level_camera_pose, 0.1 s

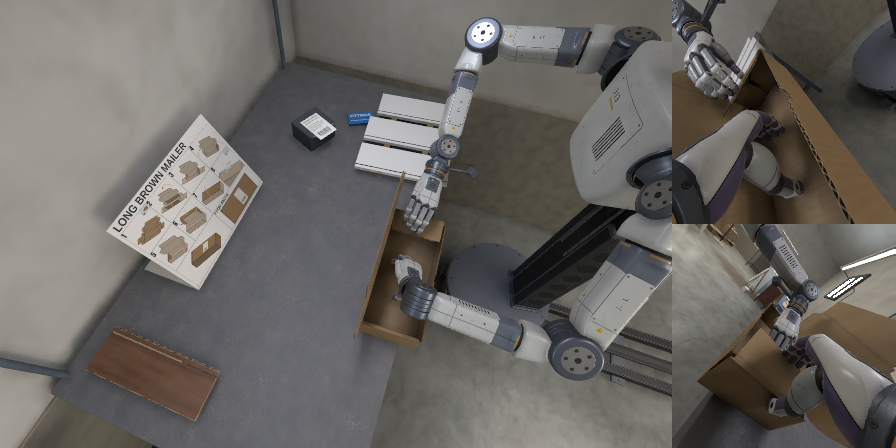R 236 892 531, -33 89 -33, -21 -41 -89, 69, tips 15 7 125, 22 95 125, 4 87 125, -12 86 121, -27 88 109. L 184 965 367, -25 96 10, -33 2 -95, 81, tips 14 2 124, 20 -94 125, 4 -94 125, -13 -95 121, -27 -94 107. Base. Camera 982, 0 86 50, 100 0 0
R559723383467589467479459411069t500500500i500500500m500500500r500500500l500500500 L546741342475596510467502405081t500500500i500500500m500500500r500500500l500500500 B500500500

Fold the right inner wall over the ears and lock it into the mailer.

R558724381468590471478463410054t500516499i499488501m500497500 L546744342475597509467500405079t501499500i501501500m500501500l499498500
